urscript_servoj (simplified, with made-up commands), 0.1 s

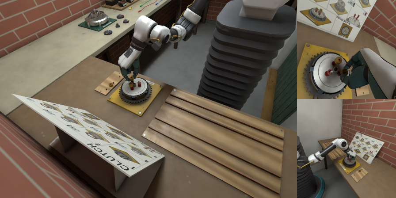R joints 18 21 98 5 -81 26, 518 -388 85, 0 0 -100, 91 -43 0, 4, tips 15 33 124, 16 60 125, 7 43 71, -10 40 62, -21 39 56. Torso joints 424. Base. Camera 917 -17 558, -53 -38 -76, -52 85 -6
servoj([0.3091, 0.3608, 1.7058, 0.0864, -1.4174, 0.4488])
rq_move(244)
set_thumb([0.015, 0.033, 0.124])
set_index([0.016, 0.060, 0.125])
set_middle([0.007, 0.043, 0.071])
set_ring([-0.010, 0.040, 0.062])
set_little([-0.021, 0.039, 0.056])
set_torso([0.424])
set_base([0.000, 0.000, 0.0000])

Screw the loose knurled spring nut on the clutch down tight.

servoj([0.3311, 0.3156, 1.6820, -0.0247, -1.4535, 0.5502])
rq_move(255)
set_thumb([0.019, 0.068, 0.106])
set_index([0.022, 0.027, 0.107])
set_middle([0.007, 0.043, 0.069])
set_ring([-0.010, 0.040, 0.060])
set_little([-0.020, 0.039, 0.054])
